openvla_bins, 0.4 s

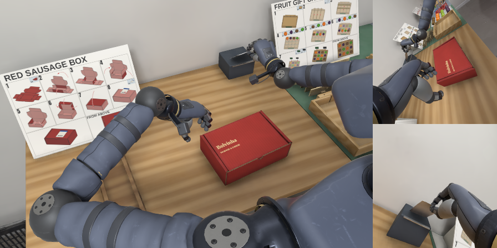R 246 -284 1167, -25 -18 95, -22 -95 -23, 0, tips 16 42 124, 17 52 125, 6 44 66, -10 41 58, -21 40 53. L 30 24 881, 12 63 77, -79 52 -31, 49, tips 15 -15 124, 21 -79 125, 4 -79 125, -12 -80 122, -27 -82 109. Base. Camera 832, -4 -67 -74

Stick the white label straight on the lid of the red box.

144 143 81 128 126 125 0 128 128 128 128 128 128 128 129 127 128 129 127 128 128 128 128 128 128 128 128 128 132 128 128 128 128 128 128 128 128 128 128 128 128 128 128 128 128 128 128
